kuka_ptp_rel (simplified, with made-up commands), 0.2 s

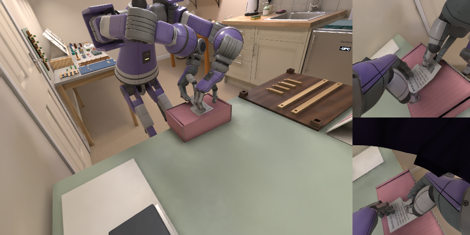R joints 120 3 -117 103 83 -98 -98, 438 -44 896, 72 -24 -65, -65 -58 -49, 17, tips 15 31 124, 21 63 125, 4 64 125, -13 62 122. L joints 94 16 -71 71 93 -76 -59, 515 -35 885, 2 6 -100, 30 95 7, 47, tips 15 -16 124, 21 -77 125, 4 -78 126, -12 -78 121. Torso joints 426. Base. Camera 949 -505 1261, -68 48 -56, 64 75 -14

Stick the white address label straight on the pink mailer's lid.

R: PTP_REL {A1 -0.01, A2 -0.14, A3 0.07, A4 -0.10, A5 0.07, A6 -0.06, A7 0.02}
R: GRIP(17.2)
L: GRIP(47.4)
